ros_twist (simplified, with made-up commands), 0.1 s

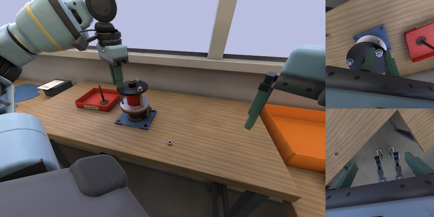R 432 17 207, 0 0 -100, 0 -100 0, 110. L 386 469 167, -1 0 -100, 5 100 0, 22. Camera 203 63 357, 57 58 -58, 71 -70 0

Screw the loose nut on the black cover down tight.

right_twist: {linear: {x: 0.000, y: 0.001, z: 0.000}, angular: {x: 0.00, y: 0.00, z: 0.00}}
right_gripper: {position: 0.110}
left_twist: {linear: {x: 0.000, y: 0.001, z: 0.000}, angular: {x: 0.00, y: 0.00, z: 1.08}}
left_gripper: {position: 0.022}
